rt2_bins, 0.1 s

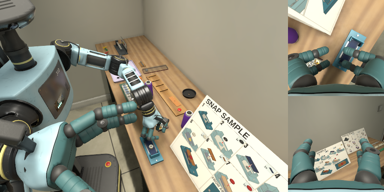R 408 -394 491, 100 -3 -7, -4 -97 -22, 112, tips 19 -66 131, 19 66 131, -19 66 131, -19 -66 131. L 497 -72 67, 27 -22 -94, -72 -69 -4, 28, tips 19 22 109, 19 -22 109, -19 -22 109, -19 22 109. Base. Camera 433 -515 703, 2 75 -66, 100 -6 -4

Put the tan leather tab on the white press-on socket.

0 128 128 128 128 128 128 0 128 128 128 128 128 128 128 128 128 128 128 128 137 145 131 133 124 123 192 128 128 128 128 128 128 128 128 128 128 128 128 128 128 128
